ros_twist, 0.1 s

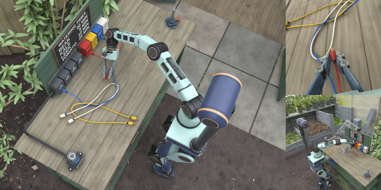R 620 -71 58, -15 60 -79, 97 24 0, 18. Base. Camera 65 707 1777, 15 -40 -90, -89 -46 6

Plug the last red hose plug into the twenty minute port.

twist: {linear: {x: 0.036, y: 0.034, z: 0.104}, angular: {x: -0.01, y: -0.02, z: -1.06}}
gripper: {position: 0.000}
cmd_vel: {linear: {x: 0.000, y: 0.000}, angular: {z: 0.00}}
